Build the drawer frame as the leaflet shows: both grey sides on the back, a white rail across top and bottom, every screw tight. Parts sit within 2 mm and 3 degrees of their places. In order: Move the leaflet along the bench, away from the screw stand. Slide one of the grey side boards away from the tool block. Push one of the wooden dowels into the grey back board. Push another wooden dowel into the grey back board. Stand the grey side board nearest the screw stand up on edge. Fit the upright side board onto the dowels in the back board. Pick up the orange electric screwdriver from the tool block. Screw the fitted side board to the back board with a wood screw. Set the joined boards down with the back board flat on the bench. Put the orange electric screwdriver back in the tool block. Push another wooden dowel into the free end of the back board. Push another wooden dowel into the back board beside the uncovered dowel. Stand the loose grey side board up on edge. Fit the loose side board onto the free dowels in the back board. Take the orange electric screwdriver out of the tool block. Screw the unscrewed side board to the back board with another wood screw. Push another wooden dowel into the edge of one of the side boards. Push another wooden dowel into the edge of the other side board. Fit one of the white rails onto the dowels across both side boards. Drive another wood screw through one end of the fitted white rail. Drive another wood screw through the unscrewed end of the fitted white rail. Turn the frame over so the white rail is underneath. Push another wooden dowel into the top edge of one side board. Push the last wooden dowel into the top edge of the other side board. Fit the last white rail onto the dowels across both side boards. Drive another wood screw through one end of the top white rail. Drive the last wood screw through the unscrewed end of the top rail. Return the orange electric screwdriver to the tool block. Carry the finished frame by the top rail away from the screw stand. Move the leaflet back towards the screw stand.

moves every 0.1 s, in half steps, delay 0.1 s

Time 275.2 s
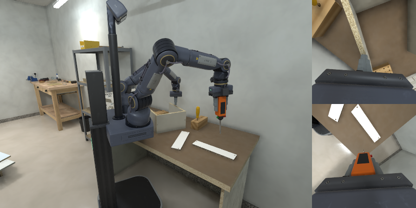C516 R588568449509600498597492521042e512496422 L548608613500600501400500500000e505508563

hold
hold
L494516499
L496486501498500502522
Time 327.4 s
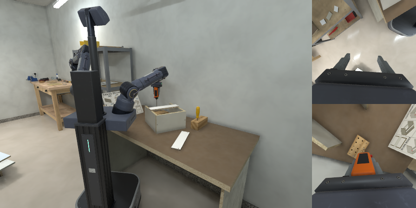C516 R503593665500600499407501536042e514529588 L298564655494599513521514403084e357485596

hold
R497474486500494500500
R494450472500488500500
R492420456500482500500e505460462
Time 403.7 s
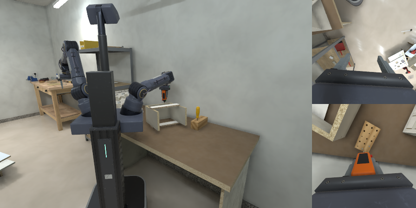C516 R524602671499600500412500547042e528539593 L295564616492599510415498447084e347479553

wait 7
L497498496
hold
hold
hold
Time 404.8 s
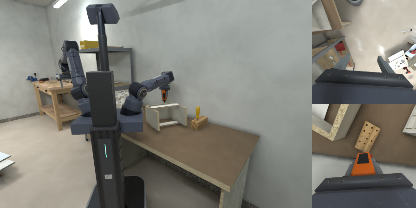C516 R524602671499600500412500547042e528539593 L295564616492599510415498447084e347479553

R505504493
R512512486
R511516488
R503514494
R497512496
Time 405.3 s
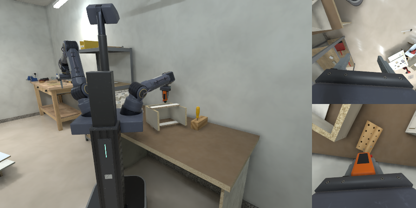C516 R526605670499600500412500547042e529540592 L295564616492599510415498447084e347479553

R497510496
R500510498
hold
hold
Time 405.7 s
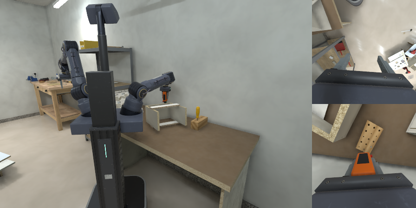C516 R526606670500600500412500547042e529541592 L294564615492599510415498447084e347479553

R499504496
R500490498
R502472498
R500450498e496486501
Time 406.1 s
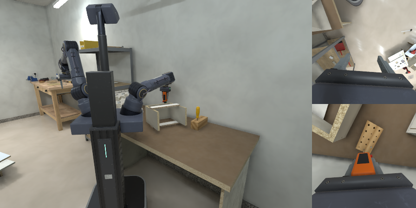C516 R526606670499600500412500547042e529541592 L295564616492599510415498447084e347479553

R498436498
R498442498
R498452498
R499472496
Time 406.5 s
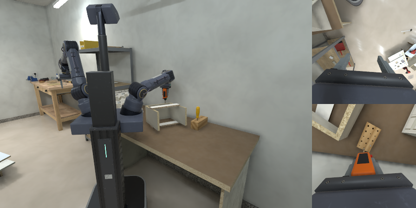C516 R526596670500600500412500547042e528536591 L295564616492599510415498447084e347479553

hold
R500496498
hold
R499492496
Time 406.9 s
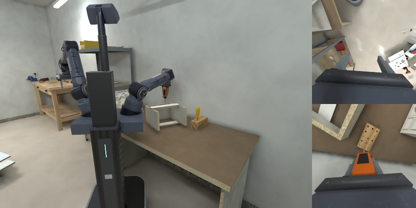C516 R526593670499600500412500547042e528535591 L295564616492599510415498447084e347479553

R503470490500506500500
R505442481498516498500
R510412468498526498500
R514388458498532498500e498448472
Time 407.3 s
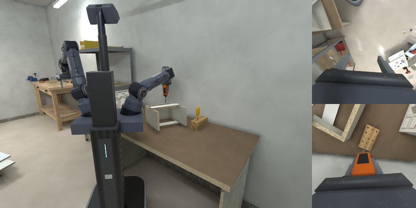C516 R527585668500600499416501554042e528532590 L295564616492599510415498447084e347479553

R522384442495536497500
R529390429495538497500
R533404417495536497500
R539418402495536497500e512444424
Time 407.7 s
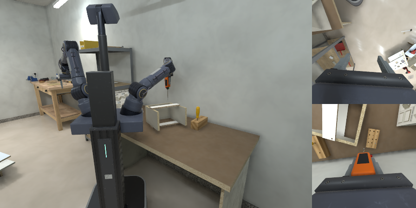C516 R532562655502600497433504574042e528519582 L295564616492599510415498447084e347479553

R543440387495538497500e517448407
R546464381495538497500e512450395
R547494385497534496500e504456397
R544516391497534496500e499462403
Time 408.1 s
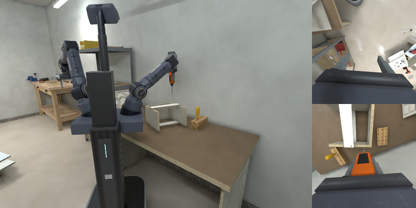C516 R542552633503600493455507589042e531507562 L295564616492599510415498447084e347479553

R531528417497526496500
R519526447498518498500
R509516475
hold
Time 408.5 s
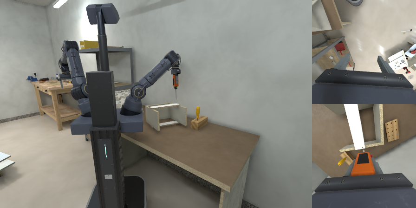C516 R548558618503600491471509595042e530501546 L295564616492599510415498447084e347480553

hold
hold
hold
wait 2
R499508490
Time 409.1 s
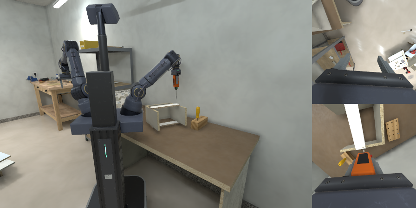C516 R548558617503600491471509595042e530501546 L295564616492599510415498447084e347480553

R498518484
R498522486
R499518492
R499520496
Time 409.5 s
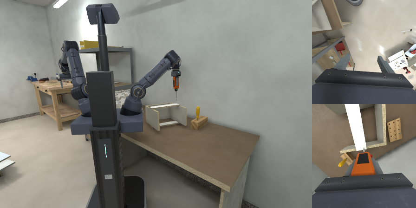C516 R548562616503600491471509595042e530500544 L295564616492599510415498447084e347480553

R499522496
R499520496
R500518498
R500520498
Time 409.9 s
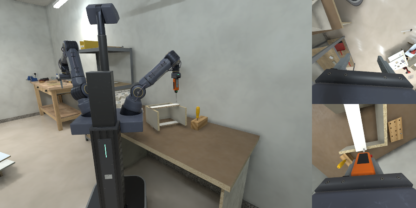C516 R548566615504600491471509595042e531501544 L294564616492599510415498447084e347479553

hold
hold
hold
hold
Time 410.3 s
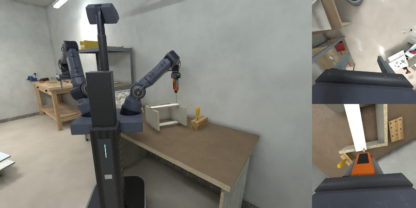C516 R548566616505599491471510595042e531501544 L294565615492599510415498447084e347480553

hold
R501520496
R501524496
R501528496
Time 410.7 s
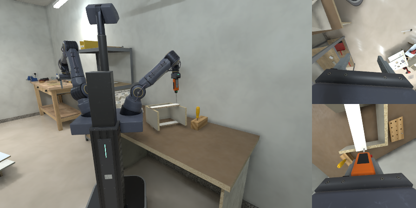C516 R548566615505599491470510595042e531501544 L294565616492599510415498447084e347480553

R501532496
R501532496
R503534495501502504500
R503534495
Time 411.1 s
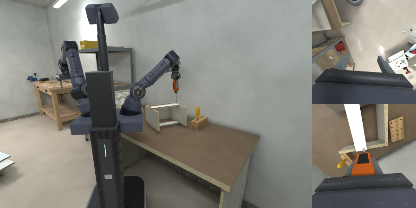C516 R548567615506599491470510595042e531501544 L294565615492599510415499447084e347479553

R503534495
R503534495
R503536495
hold
